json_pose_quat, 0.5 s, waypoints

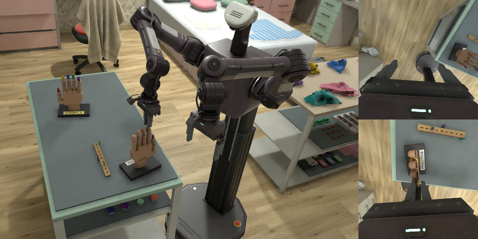R 435 -135 1090, 0 0 -100, -10 -99 0, 14. L 526 245 1266, 0 0 -100, 0 -100 0, 110. Base. Camera 1215 741 1978, -60 -54 -59, -71 69 10
{"right": {"position": [0.435, -0.135, 1.090], "rotation": [0.001, 0.999, -0.052, -0.002], "gripper": 0.014}, "left": {"position": [0.526, 0.245, 1.266], "rotation": [0.000, 1.000, 0.000, -0.001], "gripper": 0.110}, "base": [0.000, 0.000, 0.000]}

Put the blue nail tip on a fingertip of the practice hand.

{"right": {"position": [0.491, -0.169, 1.100], "rotation": [0.000, 0.940, -0.342, 0.000]}}
